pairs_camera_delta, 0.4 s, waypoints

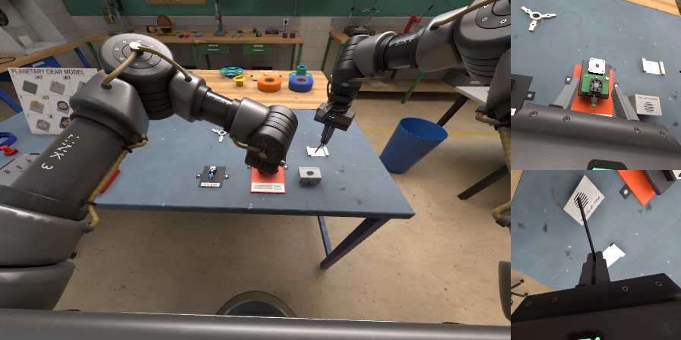R 258 -111 632, 0 67 74, -80 -45 40, 3. L 41 -51 594, 9 -9 99, 99 8 -9, 60. Base. Head 1 48. Camera 522, 0 -68 -74

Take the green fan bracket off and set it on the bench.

R: position x=-2 y=+0 z=+1 rotation rx=-0.1 ry=+0.1 rz=-0.1 grip=-3 | L: position x=+9 y=+2 z=+11 rotation rx=-2.0 ry=-3.7 rz=-2.7 | base forward=+0 left=+0 turn_left=+0.0
